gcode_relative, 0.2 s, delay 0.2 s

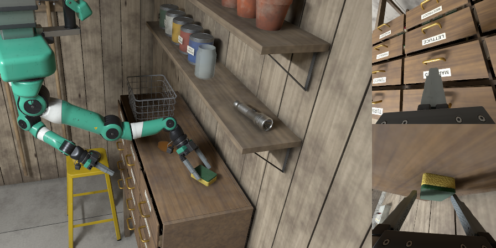R 571 -494 316, 34 -67 -66, 89 46 0, 80. L 307 -89 97, 71 -45 -55, 54 84 0, 0. Base. Camera -126 -1421 1242, 46 72 -52, 86 -50 7

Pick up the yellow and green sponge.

G4 P0
